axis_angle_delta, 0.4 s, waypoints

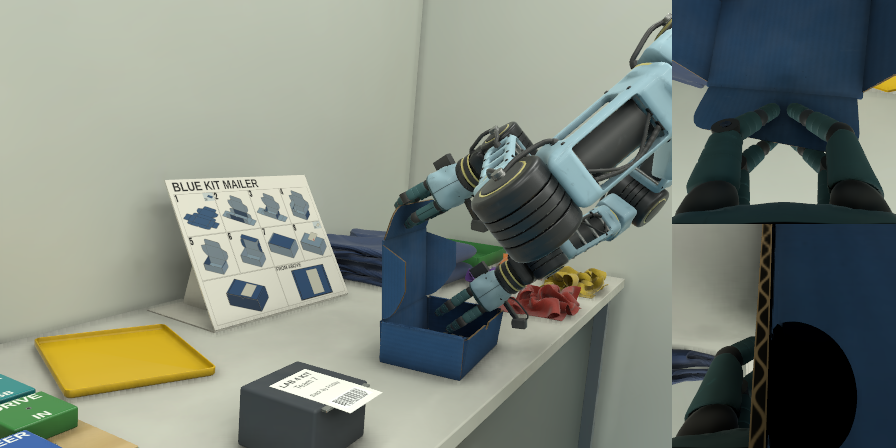R 455 -107 34, 74 1 -67, -1 100 0, 3, tips 18 -10 131, 19 9 131, -19 10 130, -19 -10 130. L 497 29 248, 80 -24 -54, 20 97 -14, 6, tips 19 11 131, 19 -12 131, -19 -12 131, -19 11 131. Base. Camera 55 1121 392, 47 -87 -15, -87 -48 6

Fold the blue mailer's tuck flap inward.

right position: 0.1 -0.2 -0.5; rotation: -0.10 -0.99 -0.06 1.8; gripper: 0.0; thumb: 0.1 2.0 -1.2; index: 0.0 -2.9 -1.9; middle: 0.0 -2.9 -1.8; ring: 0.0 2.7 -1.6
left position: -1.5 0.0 -1.3; rotation: 0.00 -1.00 0.00 20.6; gripper: 0.9; thumb: -0.1 0.3 0.1; index: 0.0 0.0 0.0; middle: 0.0 -0.1 0.0; ring: 0.0 0.2 0.1
